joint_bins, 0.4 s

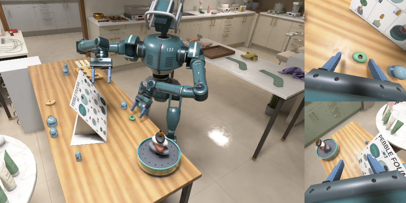R joints 96 64 -73 117 -102 74 37, 513 -237 329, 65 20 -74, 29 -96 0, 70. L joints 70 14 -101 117 -151 73 75, 372 -87 55, 49 -38 -79, -62 -79 0, 82. Torso joints 403. Base. Camera 1370 202 820, -82 -16 -55, -22 98 5

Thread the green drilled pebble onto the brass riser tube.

128 128 128 128 128 128 128 162 127 120 126 122 128 125 125 190 128 128 128 128
